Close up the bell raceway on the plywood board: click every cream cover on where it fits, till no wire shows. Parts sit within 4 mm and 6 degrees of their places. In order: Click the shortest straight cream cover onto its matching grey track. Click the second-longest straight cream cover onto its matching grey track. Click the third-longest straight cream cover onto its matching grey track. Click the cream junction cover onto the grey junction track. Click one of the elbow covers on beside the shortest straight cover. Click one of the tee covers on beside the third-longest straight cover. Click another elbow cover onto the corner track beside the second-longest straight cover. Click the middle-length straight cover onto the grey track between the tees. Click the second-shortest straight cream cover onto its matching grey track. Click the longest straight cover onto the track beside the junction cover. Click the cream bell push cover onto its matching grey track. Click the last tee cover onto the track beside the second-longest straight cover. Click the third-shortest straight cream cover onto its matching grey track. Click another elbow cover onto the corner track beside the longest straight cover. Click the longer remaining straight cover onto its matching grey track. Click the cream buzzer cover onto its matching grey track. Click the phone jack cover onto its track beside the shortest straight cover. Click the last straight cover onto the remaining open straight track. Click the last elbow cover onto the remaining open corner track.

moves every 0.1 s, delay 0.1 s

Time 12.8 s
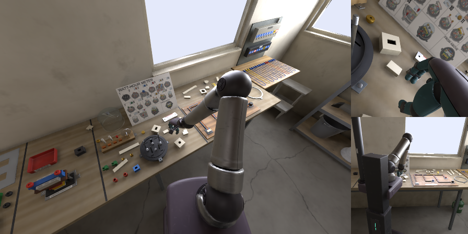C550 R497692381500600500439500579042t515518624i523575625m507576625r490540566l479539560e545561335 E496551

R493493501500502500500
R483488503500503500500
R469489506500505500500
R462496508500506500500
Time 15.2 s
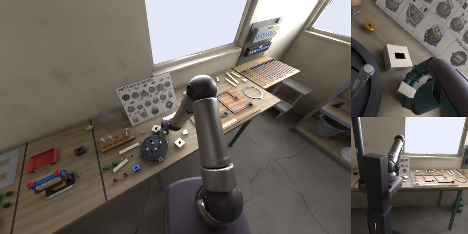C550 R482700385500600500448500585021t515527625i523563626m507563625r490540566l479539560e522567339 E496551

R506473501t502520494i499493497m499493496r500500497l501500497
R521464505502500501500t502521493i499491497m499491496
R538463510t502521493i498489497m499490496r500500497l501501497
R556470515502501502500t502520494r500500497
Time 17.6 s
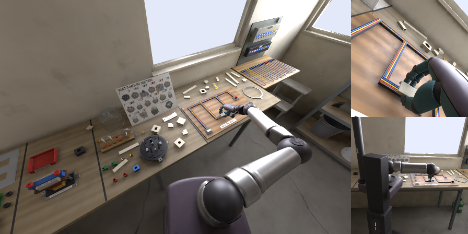C550 R594691418491598515451483585018t514529624i523563625m506563625r490542556l478542551e613614305 E496551

hold
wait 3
R498498500
R497498500
hold
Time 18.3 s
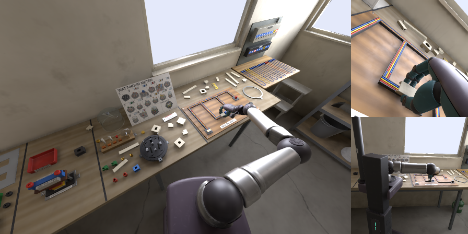C550 R594691418491598515451483585018t514529624i523563625m506563625r490542556l478542551e613615306 E496551

hold
hold
R499504498500501501500
R499508498500501502500
R499510499
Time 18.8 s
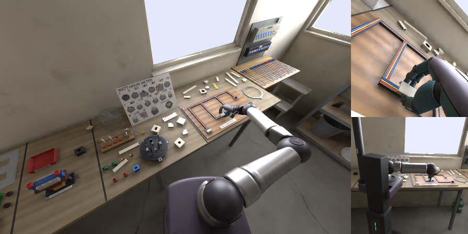C550 R593692418491598515451482585018t514529624i523563625m506563625r490542556l478542551e613615306 E496551

R499508500
R497504501
R497501502
R497499503
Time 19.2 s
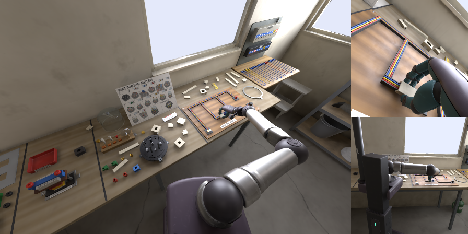C550 R593695418490598515452482586018t514529624i523563625m506563625r490542556l478542551e613617306 E496551

R497499503
R497500502497500498500
R497500502493500496500
R497502502490500494500t501521493m500492497r500501499
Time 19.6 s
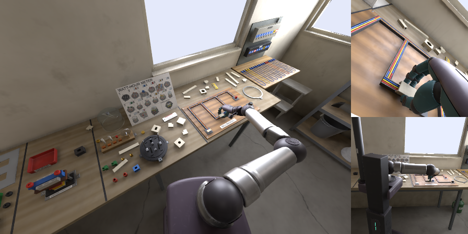C550 R592695420490598514452483586018t514529624i523562625m506563625r490542556l478542551e612617308 E496551

R497504502489500493500
R498508501492500495500
R498510500495500497500
R499507499
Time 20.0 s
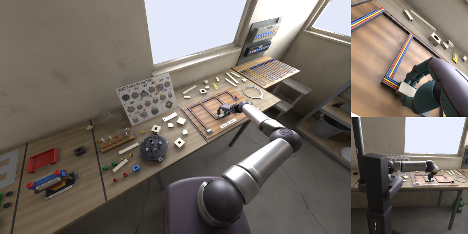C550 R592697420497600502451496587018t514529624i523562625m506563625r490543556l478542551e607611315 E496551

R499504499499499499500
hold
hold
hold
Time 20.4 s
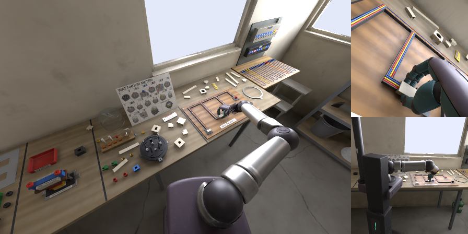C550 R592698420498600500451499587018t514529624i523562625m506563625r490543556l478542551e606611317 E496551

R499505499t504533486i498484494m499486494r500500501
R499506499t507545475i497477490m499479490
R499510499t507546474i497476489m499479489
R498513499t507547473i497475489m498478489r500501500
R498517499
R498519499m497477488
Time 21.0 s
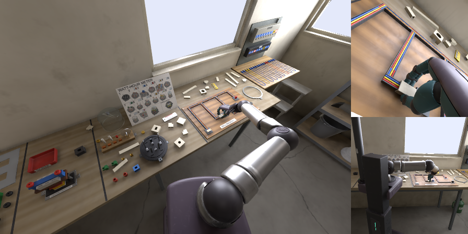C550 R593698421498600501451499587017t515530624i521562625m508562624r490543557l478542551e606612318 E496551

R500520500
hold
hold
hold
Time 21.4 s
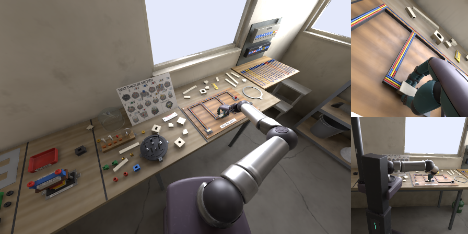C550 R593698421499600501451499587017t513530623i519562625m506562624r490543556l478542551e606612319 E496551

hold
R500521499
R500522499
R500524499
R500525499
R500526499
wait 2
R500513499t504526491i501487496m499488495
R500501499t500501500i500500501m500499500
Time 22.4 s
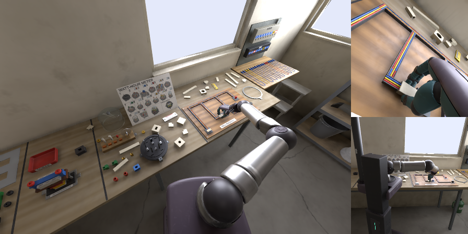C550 R593698422499600500451499587017t514530623i519561625m506562624r490543556l478542551e606612320 E496551

R499498499t500498500i499502500m500502500
R499497498t500497500i499504500m500504500
R500492498t500491499i500512499m500511500r500499502l500499501
R500486498t501488500i501513501m500513501r500497504l501497503
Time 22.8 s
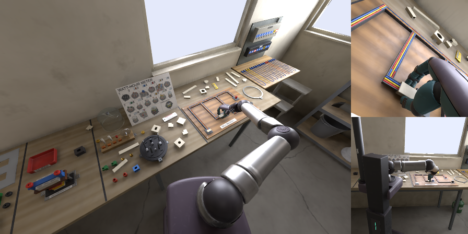C550 R592697420498600500450499587024t514526624i519564625m506564624r490543556l478542551e606610317 E496551

R500483499t501490500i501510500r500499503l501498505
R500486498t501496501i503504501r500497504l500499503e501493499
R502491494496501497500t501501501i504501500r500498504l500500502e499491499
R506495488492500495500l500500502e496487503
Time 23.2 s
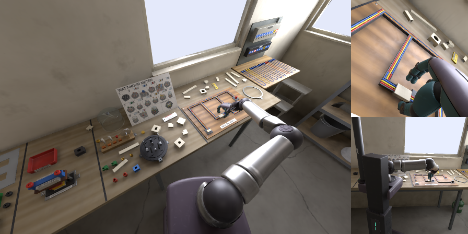C550 R592693420498600500451499587046t515515624i521576625m506576625r490540561l478539555e607607316 E496551

R508496485490500493500r500500502
R508497484490500493500r500500502
R505498489493500495500l501500502
R502499493496500497500r500500502
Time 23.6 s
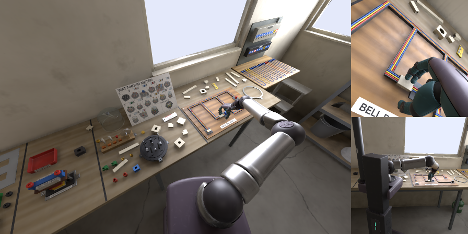C550 R596691414506599489451513586044t515517625i524576625m506576625r490539564l478539557e605602317 E496551

Rr500501501
Rr500501501l500500501
Rl500500501
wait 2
R499500499
R499501499
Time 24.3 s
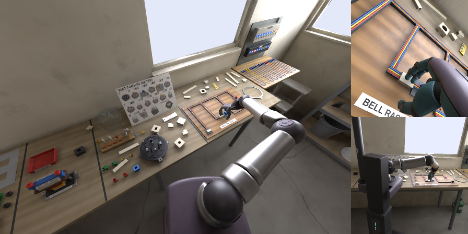C550 R596691414508599487451516586044t515517625i524576625m506576625r490540566l479539559e604600318 E496551

hold
hold
hold
R499502499
R499505499
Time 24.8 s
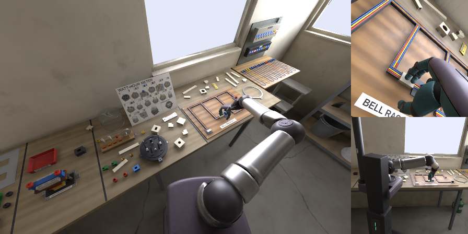C550 R596692414508599487451515586044t515517625i524576625m506576625r490540566l479539559e604600318 E496551

R499511499
R500515499
R500520498i500502500
R500524498i500504501
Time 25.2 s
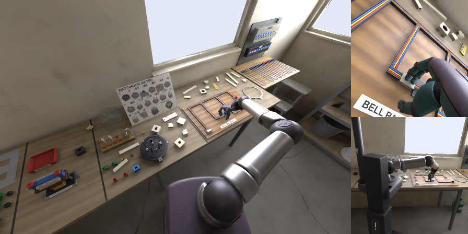C550 R596694415507599488452514586041t515517625i524573624m506574624r490540566l479539559e604602319 E496551

R501524496i500506502m501505502
Ri500509503
Ri500511504m501509503
Ri500513504m501511504
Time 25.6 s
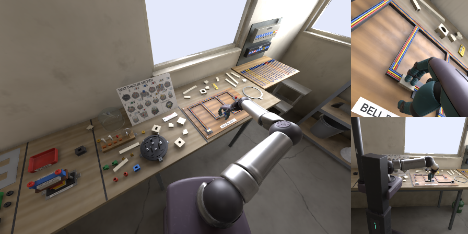C550 R596694416506599490452511587038t515517625i523569623m506570623r490540566l479539559e605604320 E496551

Ri500514504m501512504
R502520495t500501500i501515504
R502510495i501515503m501512503
R502498496i500516503m501513503
